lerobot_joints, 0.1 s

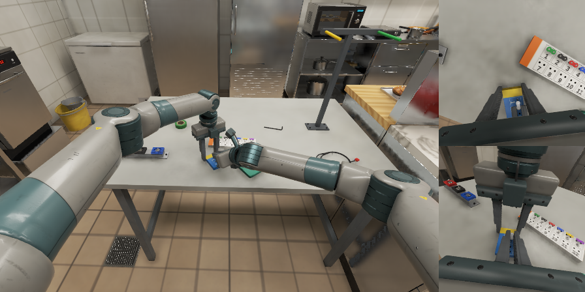R joints 71 13 -90 83 -147 39 -130, 768 137 43, 60 54 -59, 67 -75 0, 9. L joints 82 15 -94 46 89 -80 73, 791 172 14, 0 0 -100, 66 -75 0, 50. Torso joints 674. Camera 138 15 611, 76 13 -63, 17 -98 0
{"right_j1.pos": 70.5, "right_j2.pos": 13.2, "right_j3.pos": -90.4, "right_j4.pos": 82.7, "right_j5.pos": -146.7, "right_j6.pos": 39.3, "right_j7.pos": -130.5, "right_grip.pos": 7, "left_j1.pos": 82.4, "left_j2.pos": 14.9, "left_j3.pos": -94.4, "left_j4.pos": 46.0, "left_j5.pos": 89.2, "left_j6.pos": -80.3, "left_j7.pos": 72.8, "left_grip.pos": 39, "t1.pos": 674.1}

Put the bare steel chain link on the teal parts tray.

{"right_j1.pos": 72.1, "right_j2.pos": 13.5, "right_j3.pos": -90.2, "right_j4.pos": 84.1, "right_j5.pos": -145.2, "right_j6.pos": 40.5, "right_j7.pos": -130.6, "right_grip.pos": 0, "left_j1.pos": 82.4, "left_j2.pos": 14.8, "left_j3.pos": -94.4, "left_j4.pos": 45.9, "left_j5.pos": 89.1, "left_j6.pos": -80.3, "left_j7.pos": 72.8, "left_grip.pos": 31, "t1.pos": 674.1}
